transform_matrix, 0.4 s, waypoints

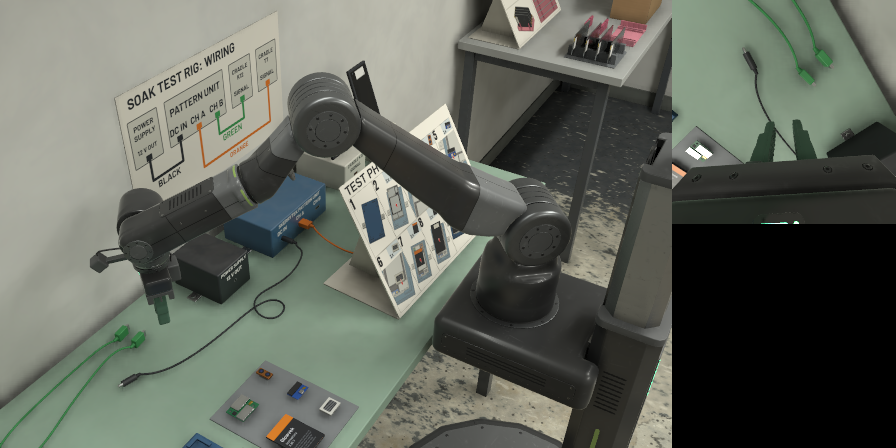R 605 380 104, -1 -1 -100, 81 -59 0, 22. Base. Camera -215 1075 1074, 43 -68 -60, -85 -53 -1
matrix: 0.590 0.807 -0.006 0.605 0.807 -0.590 -0.011 0.380 -0.012 0.002 -1.000 0.104; gripper: 0.022
base: 0.000 0.000 0.000

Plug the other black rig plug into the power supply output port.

matrix: 0.361 0.932 0.001 0.614 0.932 -0.361 -0.003 0.476 -0.003 0.002 -1.000 0.070
